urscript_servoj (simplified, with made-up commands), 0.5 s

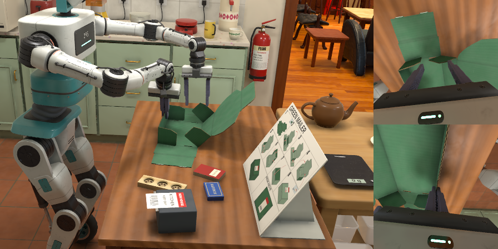R joints 76 9 -88 81 85 -69 -22, 456 95 860, -2 34 -94, -100 -4 1, 3. L joints 83 31 -84 72 85 -84 -48, 582 179 899, 7 -10 -99, 100 3 7, 79. Torso joints 366. Base. Camera 800 -1629 1614, -13 90 -41, 99 16 5
right: servoj([1.3330, 0.1617, -1.5349, 1.4156, 1.4773, -1.2096, -0.3790])
right: rq_move(250)
left: servoj([1.4399, 0.5401, -1.4629, 1.2503, 1.4825, -1.4578, -0.8465])
left: rq_move(98)
set_torso([0.366])
set_base([0.000, 0.000, 0.0000])

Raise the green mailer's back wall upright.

right: servoj([1.3310, 0.1600, -1.5389, 1.4076, 1.4657, -1.2025, -0.3686])
right: rq_move(255)
left: servoj([1.3992, 0.5961, -1.4630, 1.3920, 1.4979, -1.4852, -0.7677])
left: rq_move(100)
